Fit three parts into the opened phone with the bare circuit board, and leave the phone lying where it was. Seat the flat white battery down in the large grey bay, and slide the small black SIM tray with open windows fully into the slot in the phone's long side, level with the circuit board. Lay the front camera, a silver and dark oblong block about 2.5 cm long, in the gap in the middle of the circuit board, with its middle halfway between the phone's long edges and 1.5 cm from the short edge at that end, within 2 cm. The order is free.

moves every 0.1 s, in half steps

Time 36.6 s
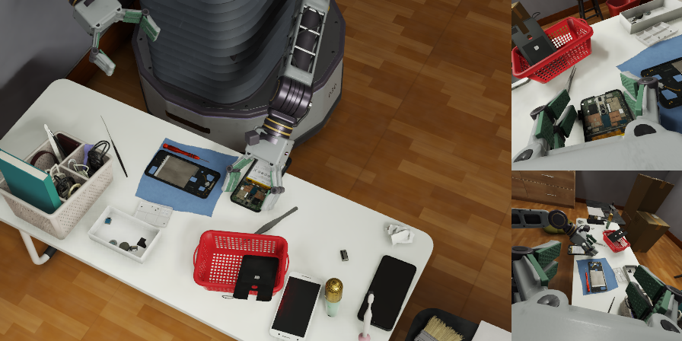C555 R428824550565547440431505428112e381829680 L487884501460562433414499550085e529835637

L494500511502500502493
L494500509
L492500509504502503487
L495498507
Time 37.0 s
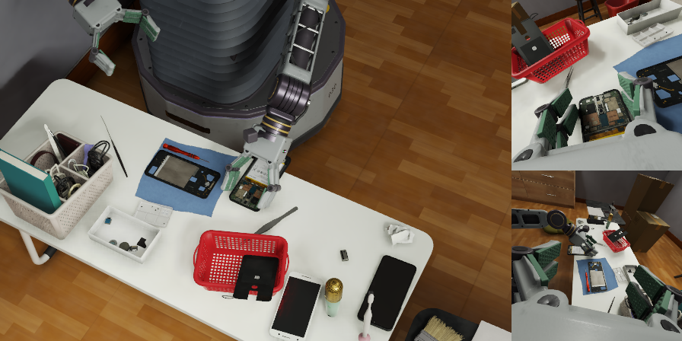C555 R428824550565547440431505428112e381829680 L486883502460563434414498551078e529835638

L497496504
hold
L500496502
L500496502500500500500
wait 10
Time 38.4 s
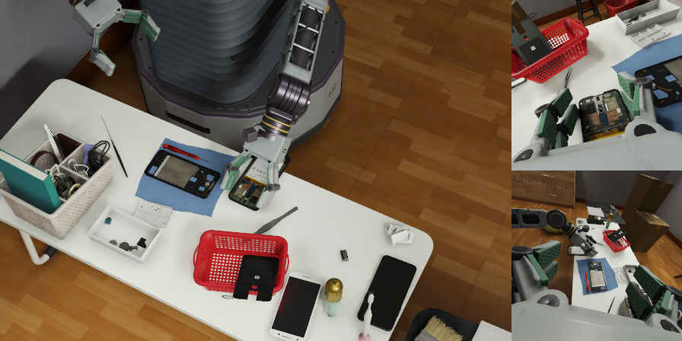C555 R428824550565547440431505428112e381829680 L485883503459563434414498551078e529835638

L499494496
L494492489
L489492473
L485494463
